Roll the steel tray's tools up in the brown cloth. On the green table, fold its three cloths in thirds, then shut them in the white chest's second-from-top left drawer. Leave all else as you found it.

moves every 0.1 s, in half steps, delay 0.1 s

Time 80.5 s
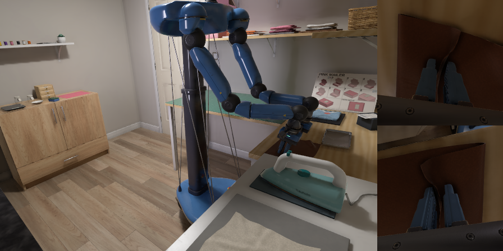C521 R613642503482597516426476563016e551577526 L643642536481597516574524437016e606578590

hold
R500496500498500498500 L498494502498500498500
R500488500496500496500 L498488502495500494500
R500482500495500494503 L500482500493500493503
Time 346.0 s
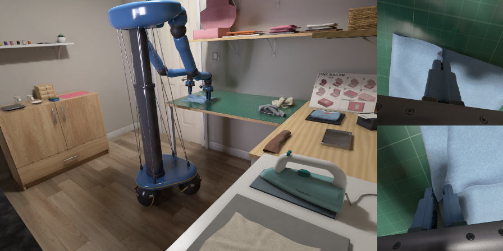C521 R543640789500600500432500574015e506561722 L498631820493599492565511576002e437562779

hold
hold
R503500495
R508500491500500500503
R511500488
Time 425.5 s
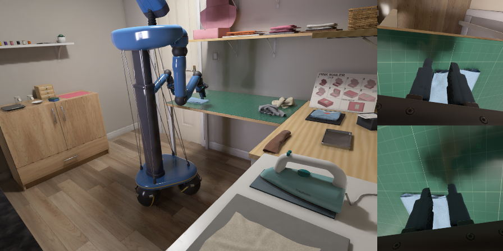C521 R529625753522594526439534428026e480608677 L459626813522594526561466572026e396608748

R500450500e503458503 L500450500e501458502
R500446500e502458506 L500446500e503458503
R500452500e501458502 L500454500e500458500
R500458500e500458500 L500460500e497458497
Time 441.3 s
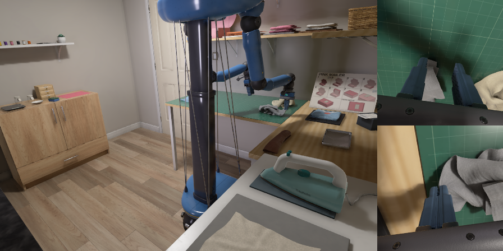C521 R677631649500600500417500557002e610569607 L624611699519598495565491576040e539566675

hold
R497496503499498498500 L497500503499500498500
R489476512499486496500 L486498514493500495500
R483454523498474491500 L475494526488500492500
R479444528495468488500 L469494532485500492500
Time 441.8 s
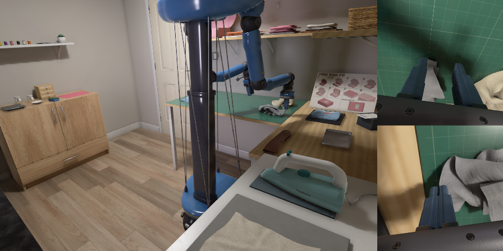C521 R676628651502600500414502550002e608570606 L623611701521597492565492576040e536567676

R478442529495468488500 L466494534485502492500
R479442528497468490500 L469494534484502490500
R481444527495466491500 L470496533484500490500
R481446527495466491500 L472494532485500492500
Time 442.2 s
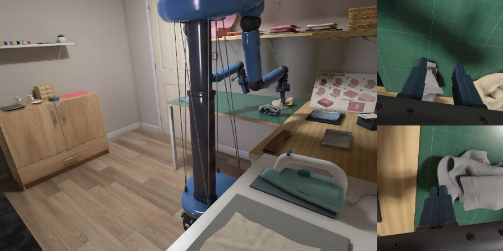C521 R671615657512599498404512527002e605570607 L616610709528594480565497576040e532568679

R482446528497468490500 L472494532485500492500
R484444527501470486500 L476496531488500492500
R484444527504472480500 L479496528491500489500
R485446526506472479500 L482496526491500489500
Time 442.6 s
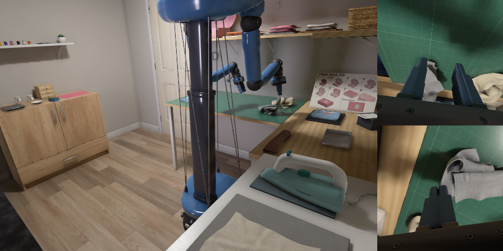C521 R668604663520598500402520506002e603570608 L610609715533590471565500576040e530568682

R484448524507472481500 L482496526492500491500
R485446526507472481500 L485496526492500491500
R486446527506472479500 L486496527492500491500
R485446526506472479500 L484498527492500491500
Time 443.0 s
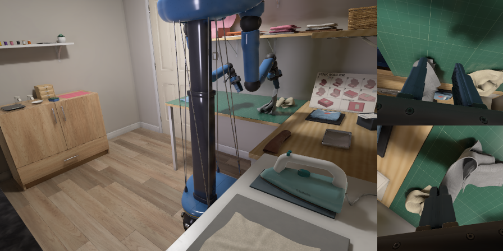C521 R664592668534594510407535487002e599571606 L607608721540585466565500576040e528568684

R485446526506470479500 L484498527492500491500
R485444526506470479500 L484496524492500491500
R482446526507472481500 L484496524491500489500
R482446526507472481500 L484496527491500489500
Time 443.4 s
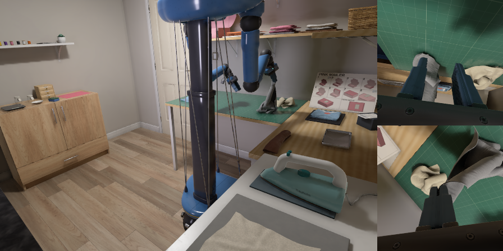C521 R661578675546586525421552467002e597572604 L603607727547579460565500576040e526567688

R484444527506472479500 L484496527492500491500
R485444529506472479500 L485496526492500491500
R482444531507472481500 L487496524492500491500
R479442534513472484500 L488496520492500491500
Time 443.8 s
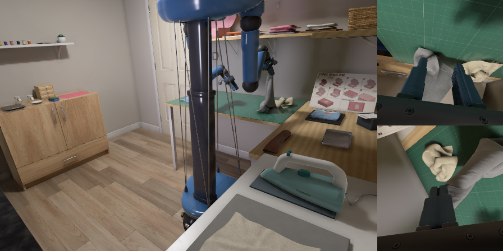C521 R657568680551578537436563456002e596572604 L600607732552573455565500576040e526566692

R477442538517470489500 L490498513492500491503
R478442539518470490500 L494500508494500492500
R478440539518470490500 L494500508494500492505
R477438541518470490500 L495500510492500491500
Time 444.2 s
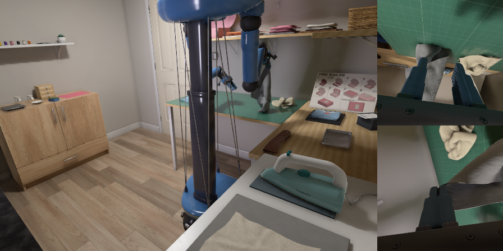C521 R652553690547566559456575451002e597571606 L597606736557566451565500576045e525565695

R477440541518470490500 L493500511492500491500
R475440542518470490500 L493500511494500492500
R475438542518470490500 L494500508494500492503
R474440540518470490500 L495498510492500491500
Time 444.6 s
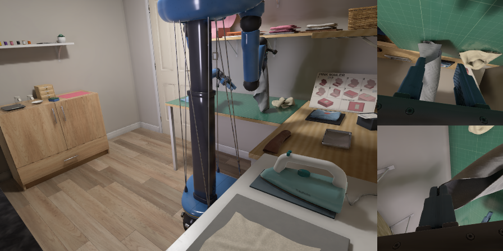C521 R647540699536554576473584453002e600570611 L596606738561559447565500576048e525564698

R474440538518470490500 L493498511492500491500
R474440538518470490500 L493500511494500492500
R476442536518472490500 L494500508494498492500
R484464521510482494500 L495498507
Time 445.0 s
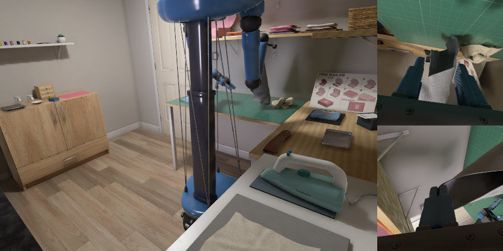C521 R642528706523542588488591459002e604569616 L595606740564552444565500576048e525563701

L498500501499500498503
hold
hold
L500498500
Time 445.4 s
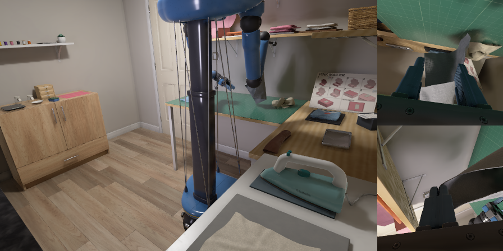C521 R640524709517538591493593463002e605568618 L594606741566550444565500576050e524562702

hold
hold
hold
hold
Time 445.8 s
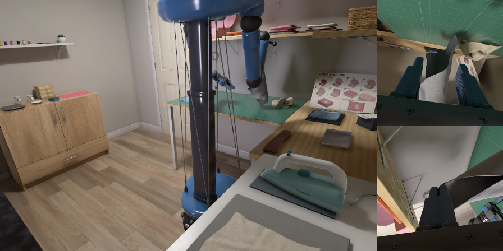C521 R640524709517538591493593463002e605568618 L594606741566550444565500576051e524562702

hold
hold
hold
hold
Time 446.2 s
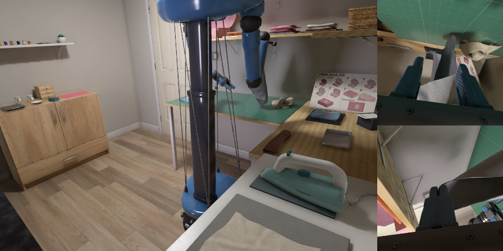C521 R640524709517538591493593463002e605568618 L594606741566550444565500576051e524562702

hold
hold
R500498500
hold
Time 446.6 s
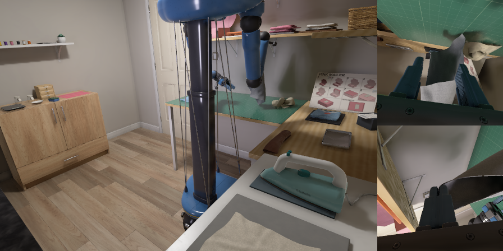C521 R640524709517538591493593463002e605568618 L594606741566550444565500576051e524562702

hold
hold
hold
hold
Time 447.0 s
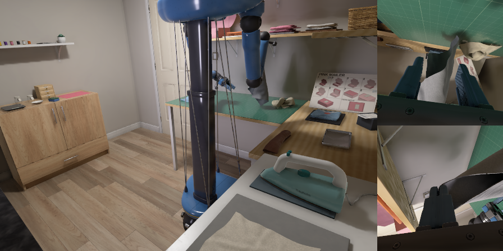C521 R640524709517538591493593463002e605568618 L594606741566550444565500576051e524562702

hold
hold
hold
hold
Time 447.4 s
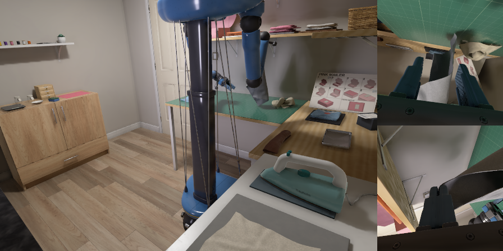C521 R640524709517538591493593463002e605568618 L594606741566550444565500576051e524562702

hold
hold
hold
hold
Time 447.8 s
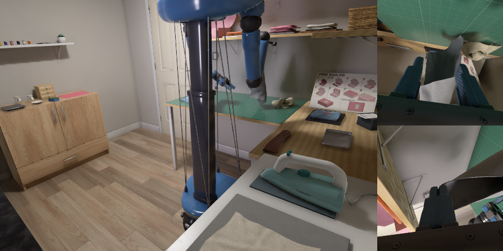C521 R640524709517538591493593463002e605568618 L594606741566550444565500576051e524562702

hold
hold
hold
hold
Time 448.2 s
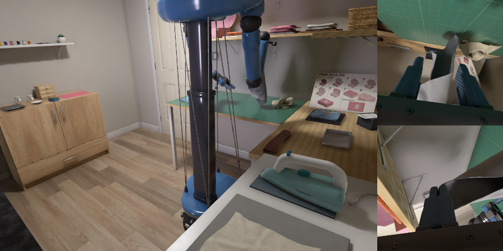C521 R640524709517538591493593463002e605568618 L594606741566550444565500576051e524562702

hold
hold
hold
hold
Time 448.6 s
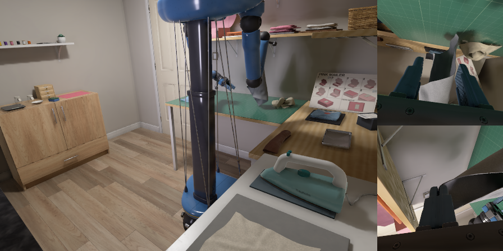C521 R640524709517538591493593463002e605568618 L594606741566550444565500576051e524562702

hold
hold
hold
hold
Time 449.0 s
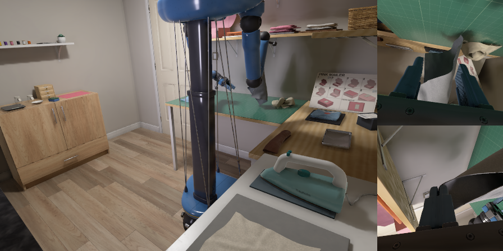C521 R640524709517538591493593463002e605568618 L594606741566550444565500576051e524562702

hold
hold
hold
hold
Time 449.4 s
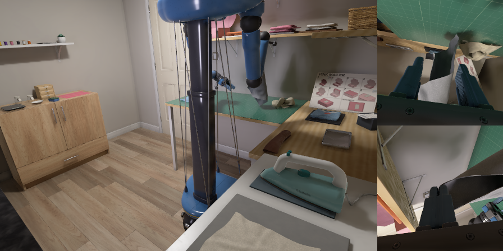C521 R640524709517538591493593463002e605568618 L594606741566550444565500576051e524562702

hold
hold
hold
hold
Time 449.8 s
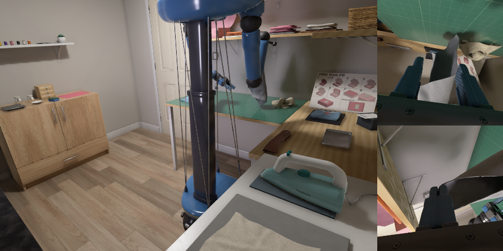C521 R640524709517538591493593463002e605568618 L594606741566550444565500576051e524562702

hold
hold
hold
hold
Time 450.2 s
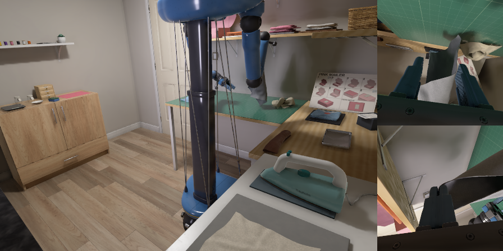C521 R640524709517538591493593463002e605568618 L594606741566550444565500576051e524562702

hold
hold
hold
hold
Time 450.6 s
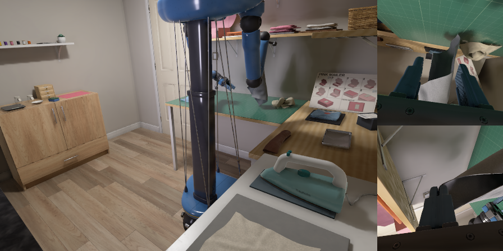C521 R640524709517538591493593463002e605568618 L594606741566550444565500576051e524562702

hold
hold
hold
hold
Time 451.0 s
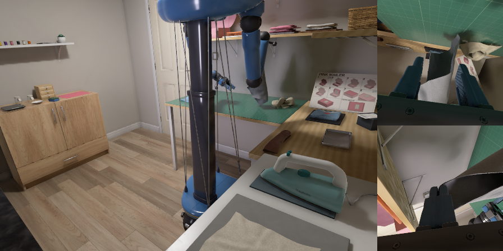C521 R640524709517538591493593463002e605568618 L594606741566550444565500576051e524562702

hold
hold
hold
hold
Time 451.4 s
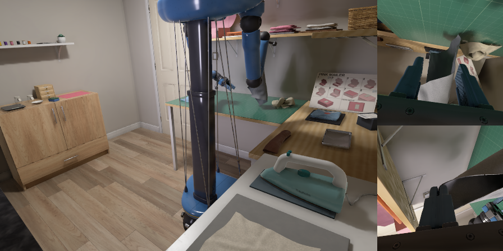C521 R640524709517538591493593463002e605568618 L594606741566550444565500576051e524562702

hold
R499502498498496513500
R495504497494492526500
R495504497493492532500
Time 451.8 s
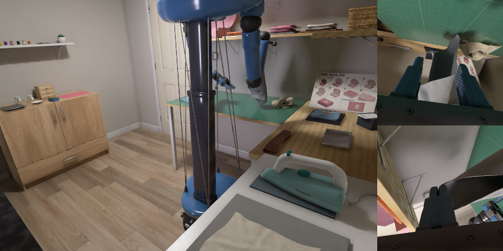C521 R639524709512540591488591461002e608567620 L594606741566550444565500576051e524562702

R496502498493492532500
R493502498492490533500
R492500496492490533500
R495500497492492531500
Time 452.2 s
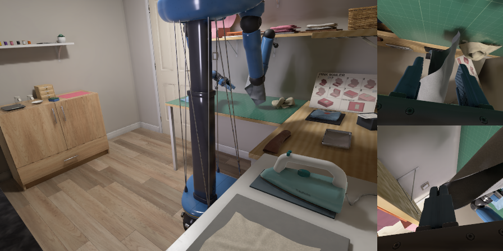C521 R638525709498546589471585456002e612565622 L595606741566550444565500576051e524562702

R495502497492492531500
R495502497493490532500
R495500497493490532500
R495498497493492532500
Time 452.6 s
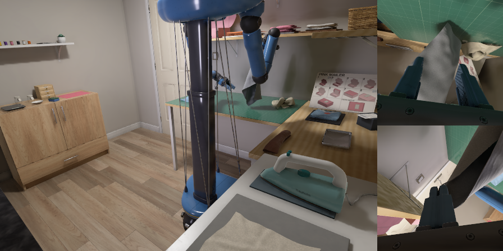C521 R637525708480548585455573448002e618563624 L594606741566550444565500576051e524562702

R493500495492492533500
R492500496492490533500
R495498497493490532500
R495498497492492531500
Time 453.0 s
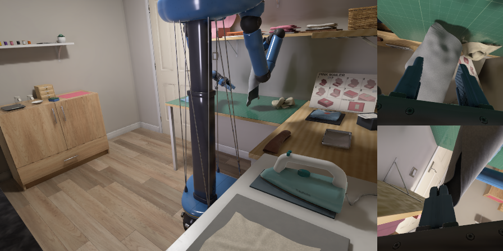C521 R636525707460545580441554440002e623560625 L594606741566550444565500576051e524562702

R495498497492492531500
R495498497493492532500
R496498495493492532500
R495498494493490532500
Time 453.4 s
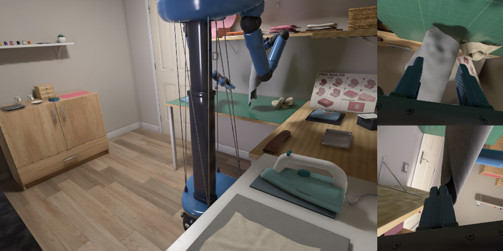C521 R635525707447539575435538434002e624560625 L594606741566550444565500576051e524562702

R493496495493490532500
R495496497493492532500
R497496497492492531500
R496496495492490531500
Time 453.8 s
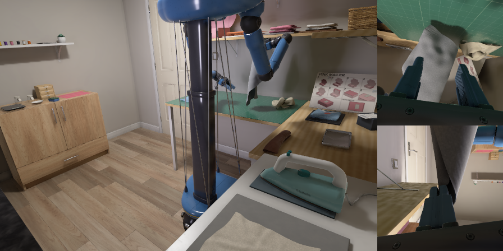C521 R633524706434528569432517428002e626559625 L594606741566550444565500576051e524562702

R496496495493492529500
R497498497496496520500
hold
hold
